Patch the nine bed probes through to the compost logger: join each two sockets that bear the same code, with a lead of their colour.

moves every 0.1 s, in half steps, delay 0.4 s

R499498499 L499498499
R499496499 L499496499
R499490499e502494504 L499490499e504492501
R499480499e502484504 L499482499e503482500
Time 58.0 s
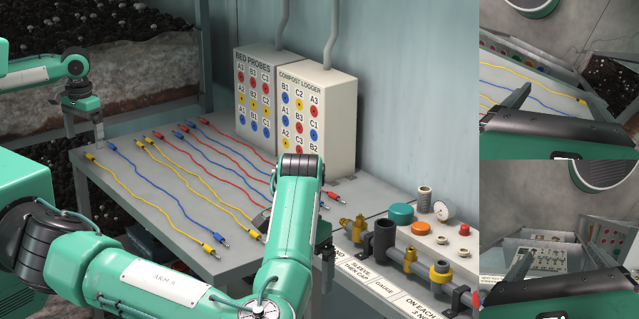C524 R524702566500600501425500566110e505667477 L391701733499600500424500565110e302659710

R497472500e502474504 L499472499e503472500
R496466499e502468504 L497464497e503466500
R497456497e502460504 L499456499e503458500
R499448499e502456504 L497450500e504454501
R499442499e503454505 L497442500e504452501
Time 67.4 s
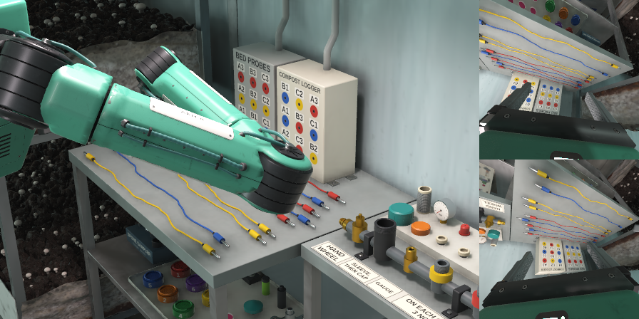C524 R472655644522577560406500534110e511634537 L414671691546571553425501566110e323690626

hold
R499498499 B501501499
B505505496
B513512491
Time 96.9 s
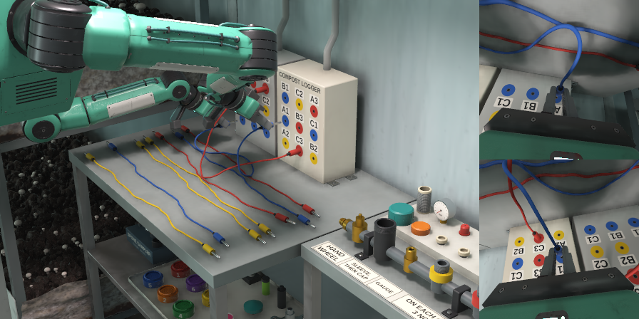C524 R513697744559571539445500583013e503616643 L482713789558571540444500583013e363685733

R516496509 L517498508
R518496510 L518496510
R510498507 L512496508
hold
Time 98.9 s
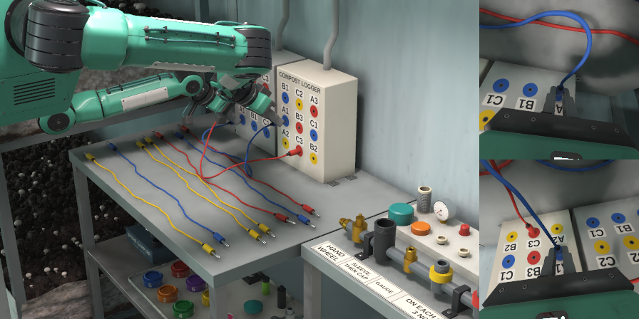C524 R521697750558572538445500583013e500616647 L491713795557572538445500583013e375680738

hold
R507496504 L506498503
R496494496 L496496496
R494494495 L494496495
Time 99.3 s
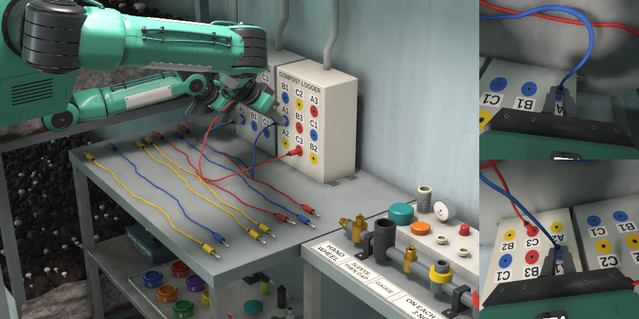C524 R522697750558572538445500584014e499617648 L492713795557573538445500583014e376680739

R496494496 L497496497
hold
hold
R497496497501500499510 L498496496501500499510
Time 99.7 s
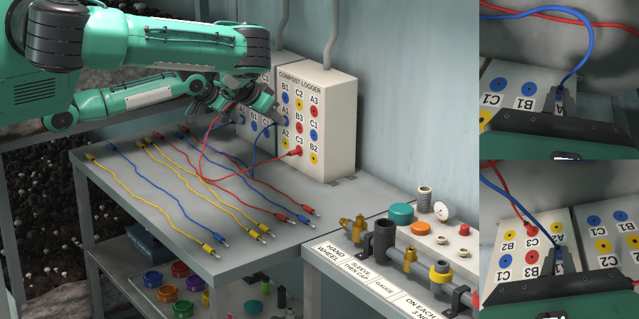C524 R522697750559571539445500584014e501616646 L492714795557573538445500583014e373681738

R499498499501500499515 L498496496501500499515
hold
R497496495 L496494496500498500500
R484480485500504500500 L487484491500492500500
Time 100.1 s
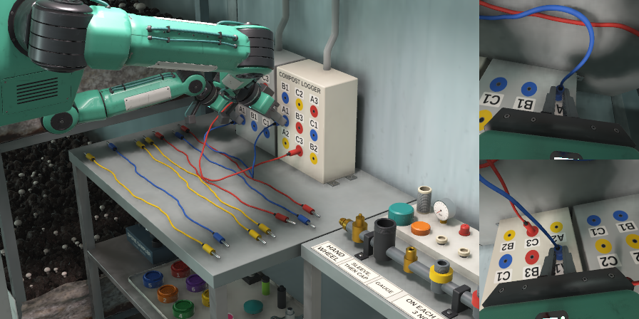C524 R522697750559571539445500584014e501616646 L492714795558572538445500583014e373681738

R473466470500512500500 L474472484500486500500
R475470450500524500500 L464470484500476500500
R489486431500534500500 L460472488501468499500
R503500425500538500500 L459480495503462500500e506512460
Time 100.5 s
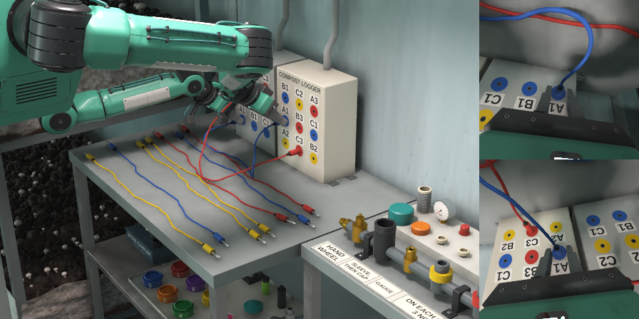C524 R521697750559571539445500584029e501615646 L491713795557572539444500583029e373681737

R511510421500540500500 L460486499501460501500
R513514423500540500500 L460490502500462500500
R513514426500538500500 L460492502500462500500
R514512424499538499500 L460494502501462501500
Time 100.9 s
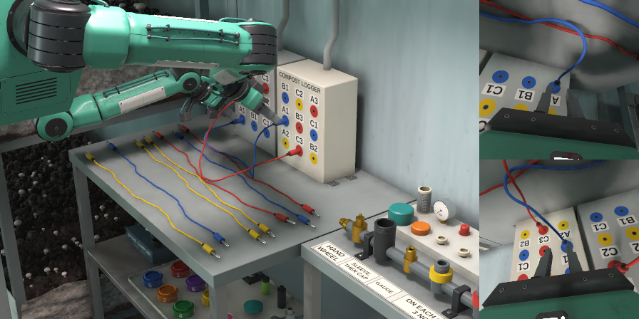C524 R517692739565571528461500592029e504614642 L484707792550571549430500571029e371685728

R513514423499540499500 L460494502501462501500
R513516423500540500500 L459494504501462499500
R513516423500540500500 L459496504501462499500
R514516421500540500500 L459496504501462501500
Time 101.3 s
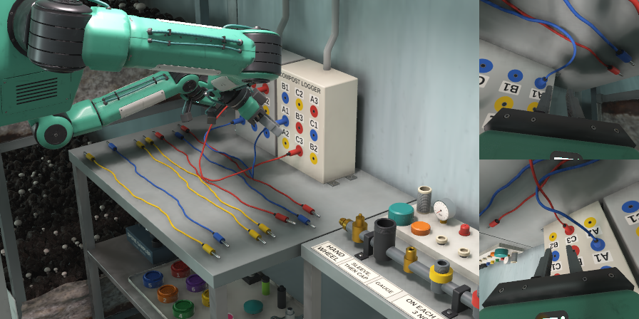C524 R520695724570571508488500599029e505617637 L476706793534572561413500549029e374686720

R513516423500540500500 L460496502501462501500
R513516423500540500500 L460496502500462500500
R510516423499538499500 L459496501500462500500
R510516423499538499500e506502481 L459498501500462500500
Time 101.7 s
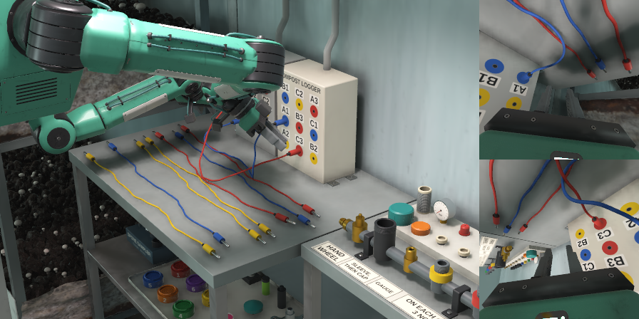C524 R523699708570571488517500599029e506621632 L467705794517571568403500523029e377686714

R508516424500540500500 L459500501503462500500
R509514427500540500500 L462504501503464500500e520494499
R507514429500538500500 L463506499500464500500
R506512439500532500500 L467504500500470500500
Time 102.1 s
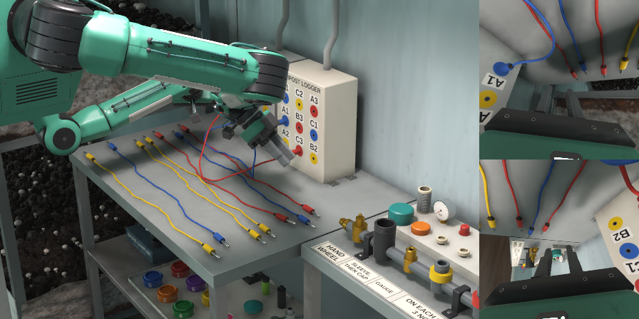C524 R526702692564571469544500590029e507624626 L459705795497571570400500496029e381685710

R505508456500524500500 L477504498500478500500
R502504477 L487502499500488500500
L494500500
hold
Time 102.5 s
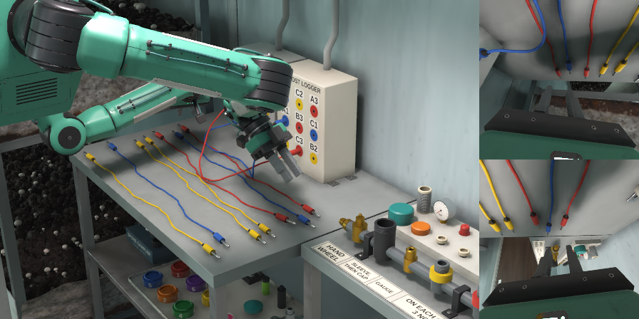C524 R528706677553571453567499574029e509626619 L452706795479571567405500470029e385684709

hold
hold
hold
hold
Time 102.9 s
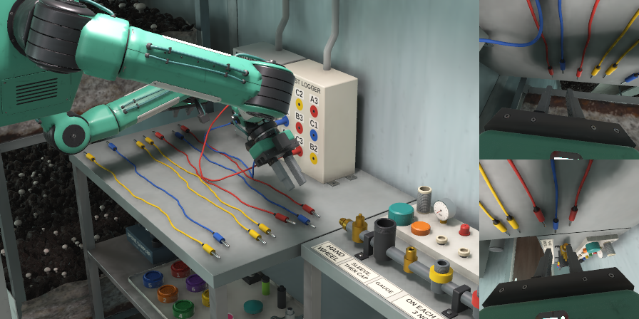C524 R529707673549571449572500569029e509627618 L450707795474571566407500463029e386684709

hold
R507520493 L493522510
R513544485 L488546519
R516560479 L486560525
R516560482500500500500 L488558522
R509554487 L490552518
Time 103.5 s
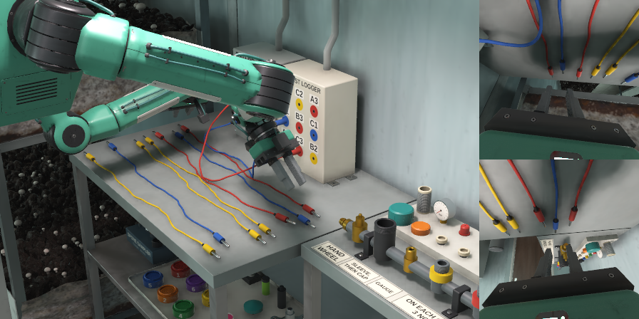C524 R529707673549571449572500569029e509627618 L450707795474571566407500463029e386684709

R504542493 L493542507
R498534496 L497536503
R500528497 L497530500
R499516499 L499518499
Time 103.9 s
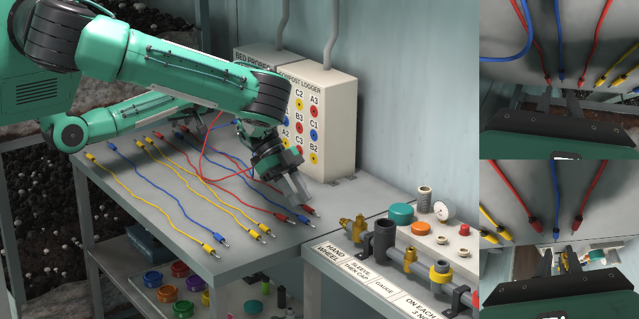C524 R532720669549571449573500569029e506633618 L447719800474570566407500463029e384685712

R499506499
L499500499500500500503
R497498500500500500471 L499500499500500500472
hold
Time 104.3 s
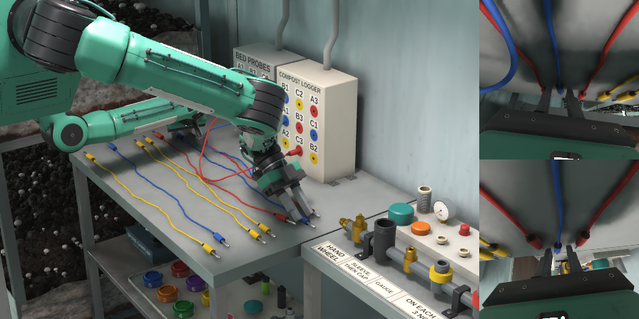C524 R533727669549571449573500569029e504636620 L447727801474571566407500463029e383685712

hold
hold
hold
hold
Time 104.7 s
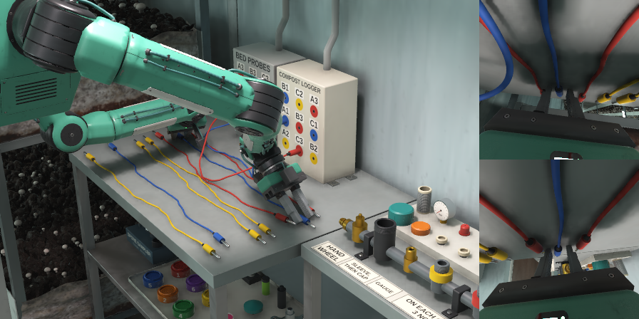C524 R533727669549571449572500569014e504636620 L447727801474570566407500463014e383685712

R499472501500492500500 L501482499497510500500
R499442507500482500500 L505464497499520501500
R498422517500472500500 L509448492500528500500
R493424526500468500500 L512448489501530499500
R486432536500468500500 L518456486501532499500e472508504
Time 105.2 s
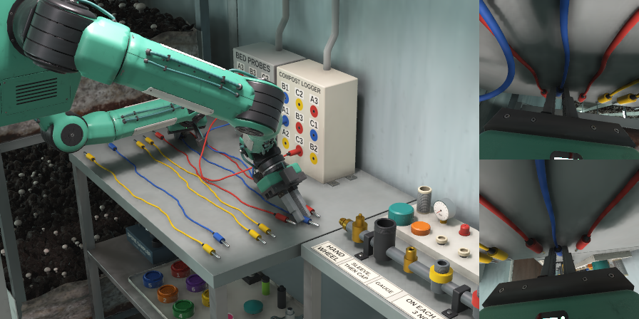C524 R533726669550571450571500570013e505635619 L447726801475571566406500465013e383685712

R480442546500468500500 L523466480500532500500
R474448560500466500500 L528472474500534500500
R468450568500462500500 L532474470500536500500
R466452571500460500500 L533478466500538500500
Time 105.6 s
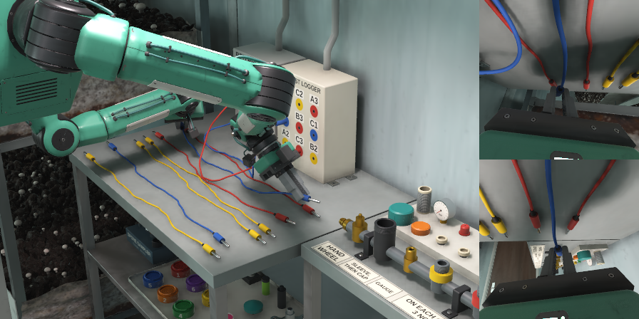C524 R531711674559571462554500584013e510625616 L450716799490571570401500486013e377687711

R465452576500460500500 L536480463500538500500
R462454579500460500500 L539482460500540500500
R462456581500460500500 L540484458500540500500
R459460582500460500500 L540486458499540499500
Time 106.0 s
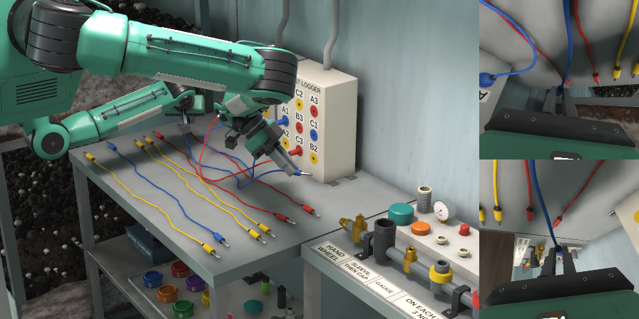C524 R526701688567571479530500595013e511618621 L457711793508571570401500511013e371688710

R459460582500460500500 L542486459499540499500e482500524
R461458583500460500500 L542490462500540500500
R463460580500460500500 L542492465500538500500
R468464578503462500500 L541494469499532499500
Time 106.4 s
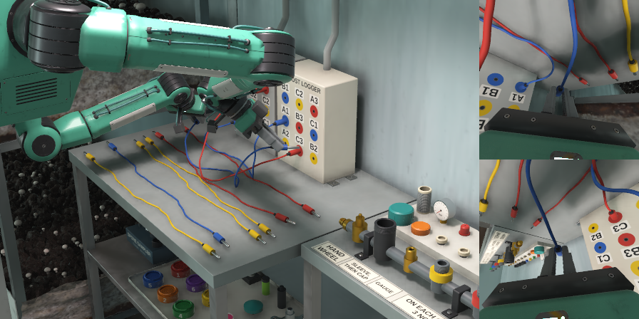C524 R518692705571571498502500600013e510612628 L466708785527571565408500539013e366689711

R473470570503466500500e491486525 L534498477499528499500
R479474562500470500500e493488520 L533502481500526500500
R486480557500472500500 L536506487501524499500
R498486557500476500500 L541514493501524499500
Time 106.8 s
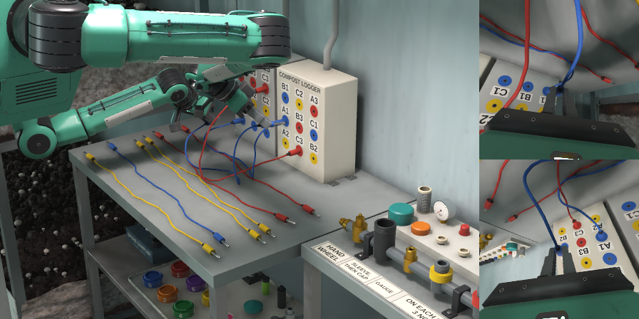C524 R511684722568571519474500596013e509606636 L474707778544571555421500562013e364689717

R510492557501478501500 L547522499500524500500
R520498553501480501500 L547524504500522500500
R525502544500484500500 L541522505500520500500
R518502524 L523512502
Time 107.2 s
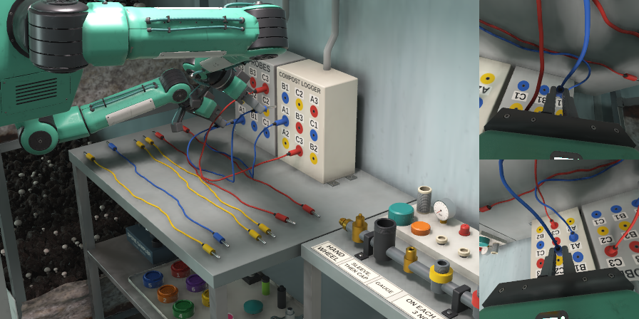C524 R508680735563571532455500589013e507603640 L482709775553570547434500575013e365688722

R505498507501496499500 L507502501499504499500
R497496497 L498498496
L497496497500500500500
hold
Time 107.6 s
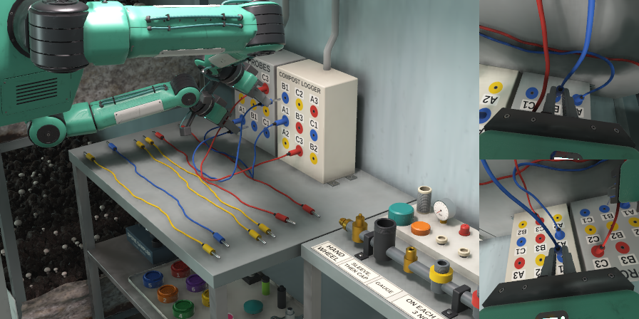C524 R513681744559571538445500584013e506603643 L491713776559571540444499583013e369685728

hold
R500500497
hold
hold
